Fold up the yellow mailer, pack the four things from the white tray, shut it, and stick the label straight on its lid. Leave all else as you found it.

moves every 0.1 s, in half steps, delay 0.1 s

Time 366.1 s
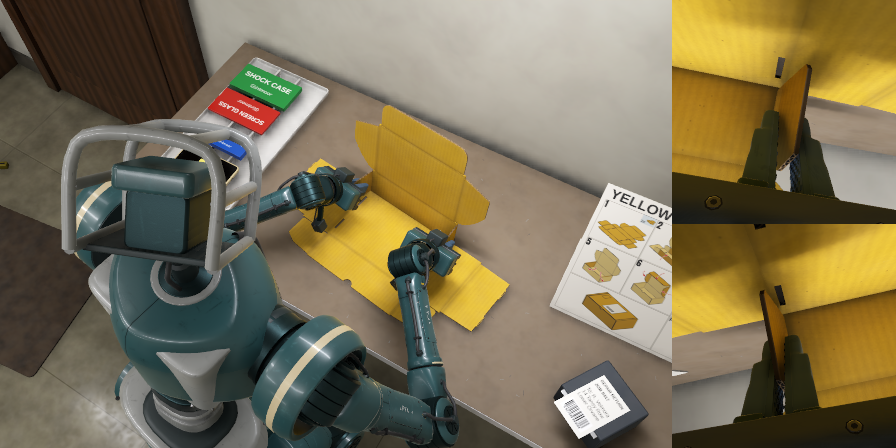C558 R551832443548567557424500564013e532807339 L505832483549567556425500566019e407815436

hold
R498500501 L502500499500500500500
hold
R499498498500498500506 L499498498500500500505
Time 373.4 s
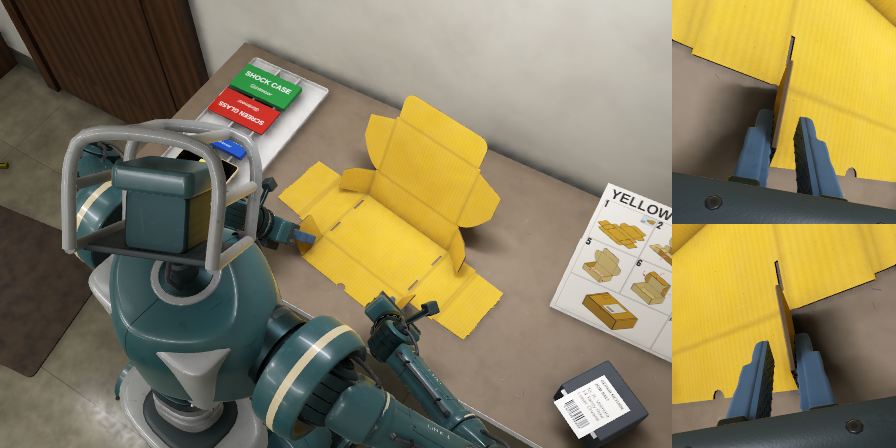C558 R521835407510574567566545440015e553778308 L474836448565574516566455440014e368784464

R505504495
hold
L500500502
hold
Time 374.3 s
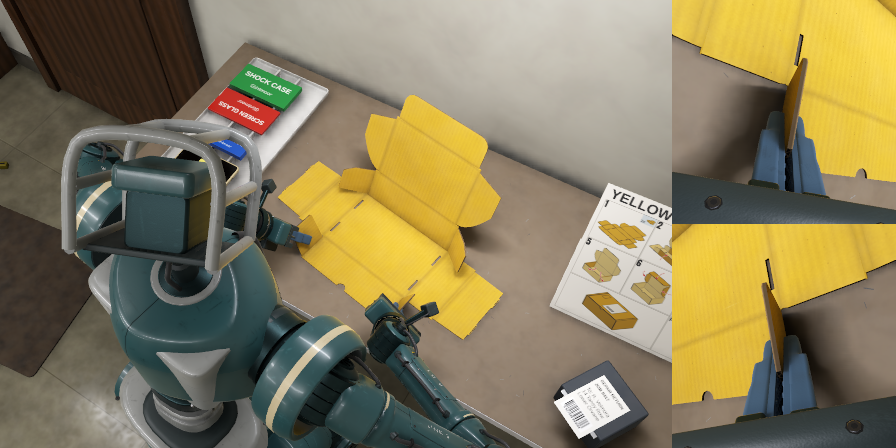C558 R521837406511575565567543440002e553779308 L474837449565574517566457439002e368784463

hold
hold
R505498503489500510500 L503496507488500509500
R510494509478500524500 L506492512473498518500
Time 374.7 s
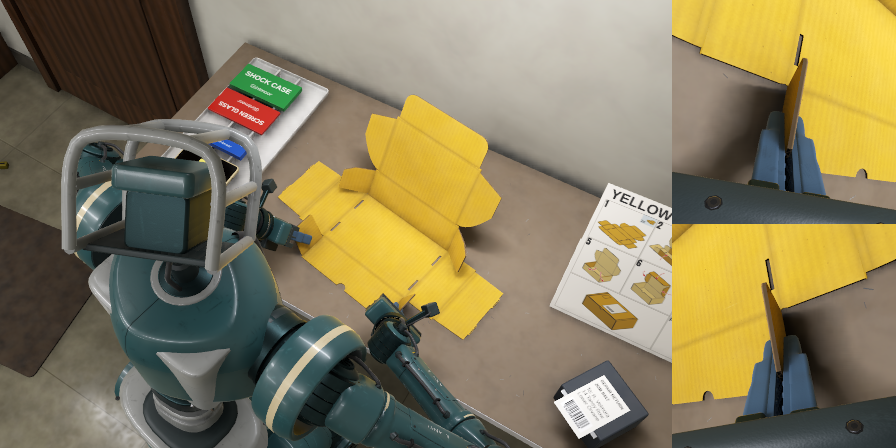C558 R521837406511575565567543440002e553778308 L474837449564575517567457439002e368784464

R517490514469500534500 L509490514461496526500
R519490515466500539500 L511488515456496529500
R521492515465502543500 L512488517452494530500
R523492516465504545500 L512488517450492529500
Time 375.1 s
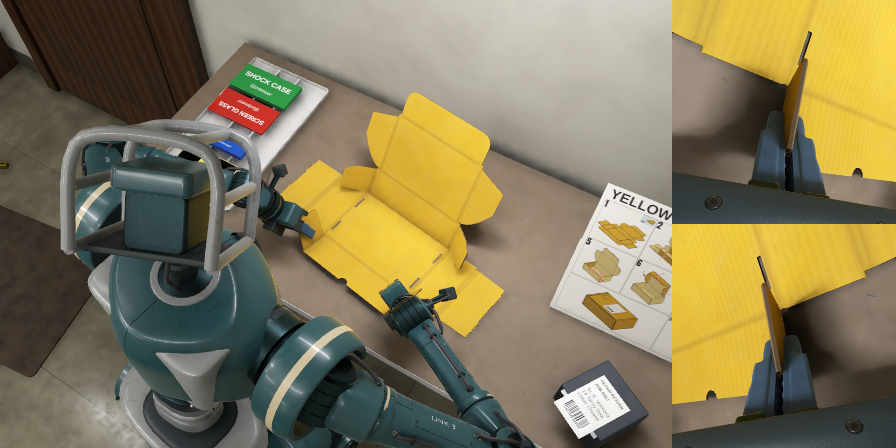C558 R524834409493586551557546431002e558773314 L475835451552586499574454451002e374779470

R523496516469506546500 L512490517449490525500
R521498515473510547500 L512492517450486521500
R518500510475516545500 L509494514449482517500
R515502508477522546500 L507496514449478515500
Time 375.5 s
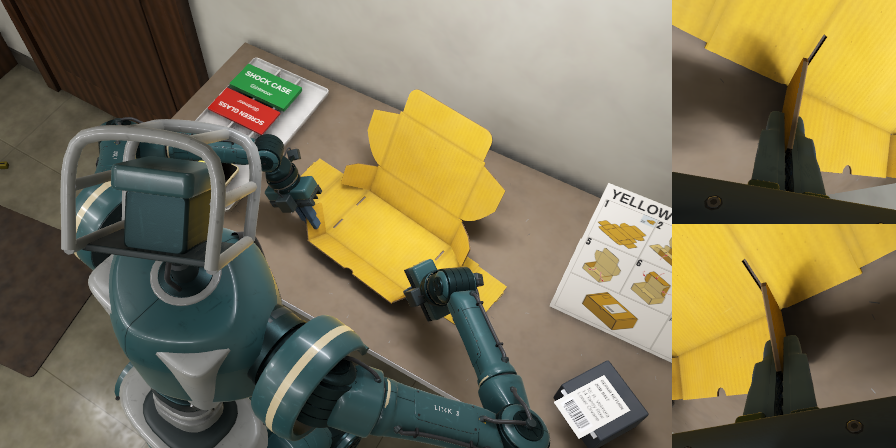C558 R528832413465587533538546419002e560771322 L478833455538588471585454474002e382778473

R515502508477524544500 L505498514451476515500
R513504507478526542500e498510518 L506498512453474516500
R511504507478530540500 L504500511456470514500
R509506504479534536500 L502502509459466515500
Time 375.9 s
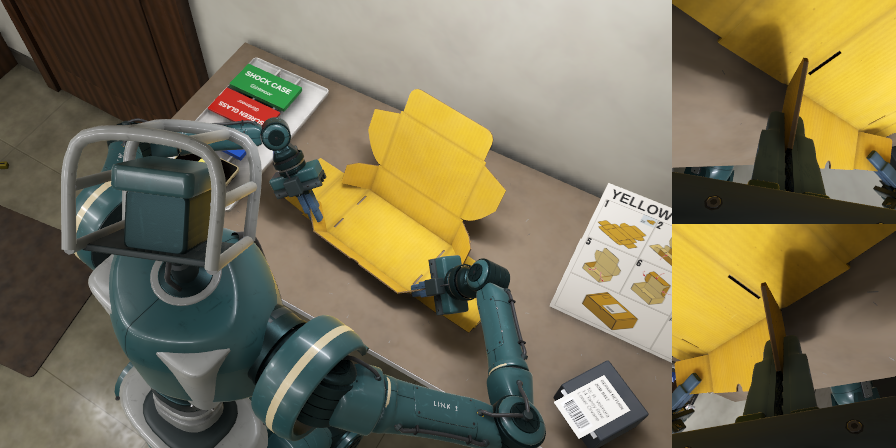C558 R531832414442576528508540409002e560773326 L479832458536577447591460505002e386780473

R508506502479538536500 L500502508459464515500
R507506504478538534500 L502502509461462518500
R507506504474538531500 L503502507463462518500
R505504503473538529500 L503502507466462521500
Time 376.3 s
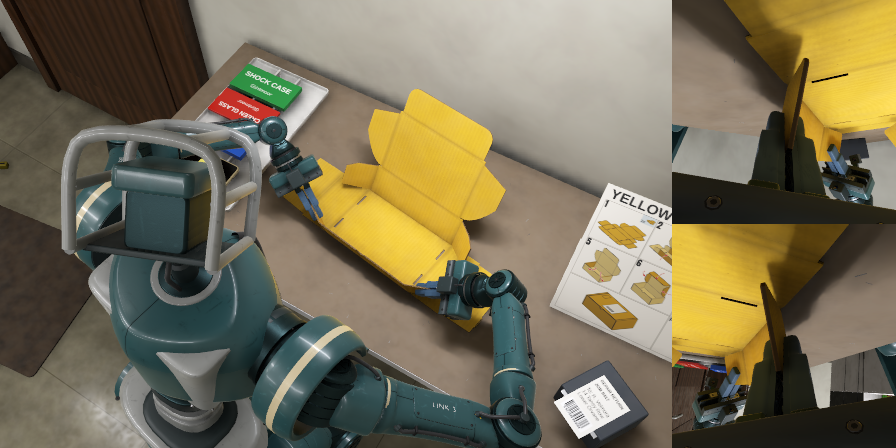C558 R533832415430562535472521406002e558776325 L480833461546563437588479543002e385784471

R505504503471540526500 L501500504468462523500
R503504503469542526500 L501502504469462526500
R503506503468540523500e503490488 L501502504471462528500
R503504503466538523500 L503502505472462530500
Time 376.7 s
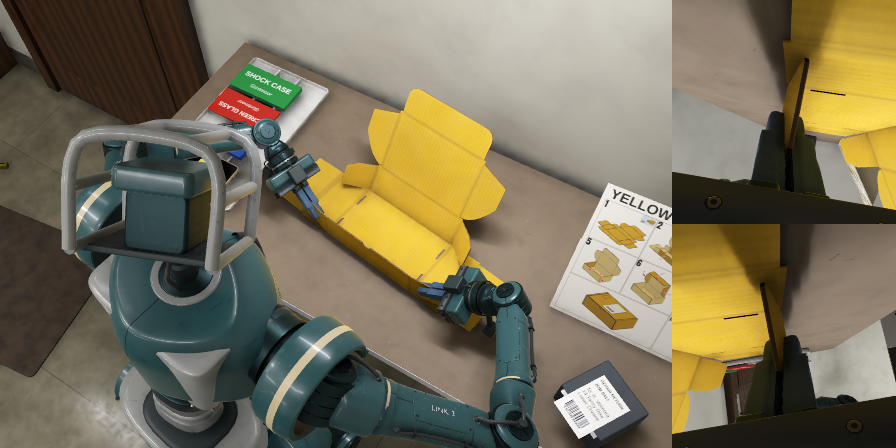C558 R534833416429556543447498415002e558777323 L480833461553556437576502565002e383784470

R503504505464536522500 L503502505472464532500
R503504505461536519500 L503502503473464535500
R503504505459536517500 L505500503477466538500
R503504505458534515500 L505500503479466538500
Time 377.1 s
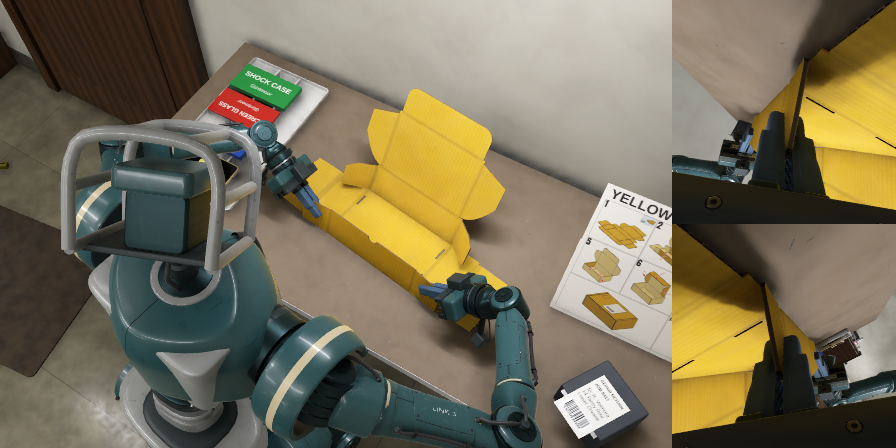C558 R535833417432557547429468437002e559775322 L481833462557557441552531580002e381783470

R503504507456532512500 L507502504480468541500e511478515
R503504507455530510500 L507502504482470543500
R502504509453528509500 L507502504481472545500
R502504509453526509500 L508502502483474545500
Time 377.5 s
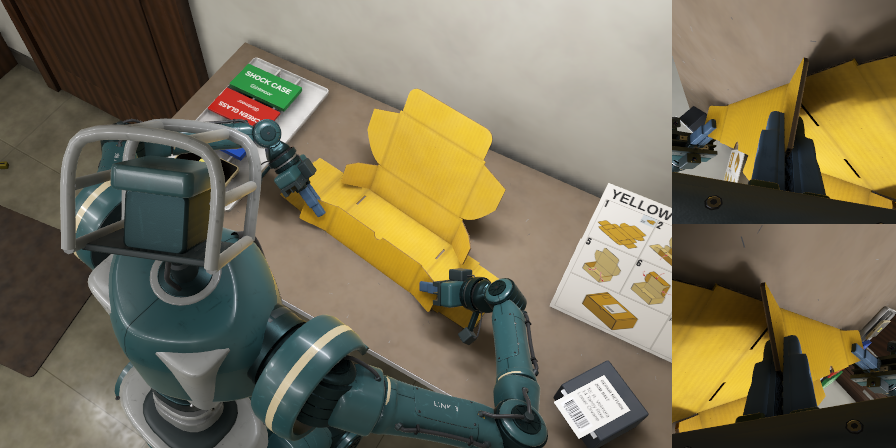C558 R535833418438566543422444473002e561770326 L482833463552566446515555582002e384778474

R502506509451524509500e512478546 L510504502483476547500
R504506509451522507500 L510504502483480547500
R504508509455516506500 L508504502484484541500
R503506507466512506500 L506502501488490532500
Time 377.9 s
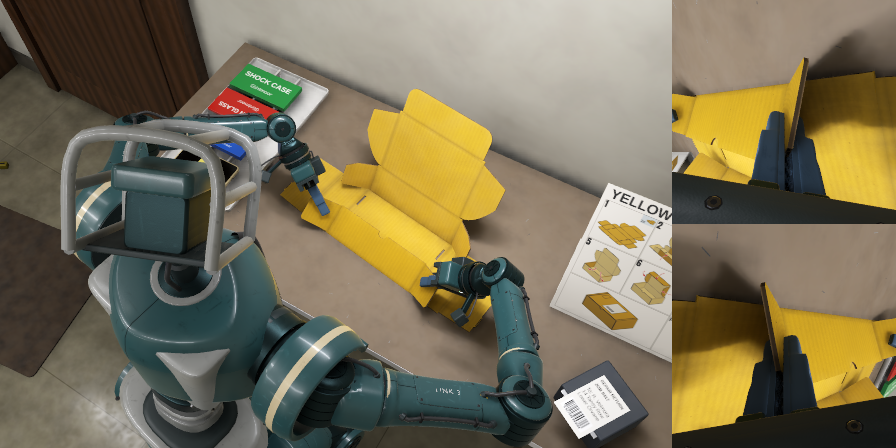C558 R536833420440574531423436504002e562767333 L484834464539574446485563576002e391776476

R501506504481506502500 L504502501493494519500
L502500499496498507500
R500504500498500500500
hold
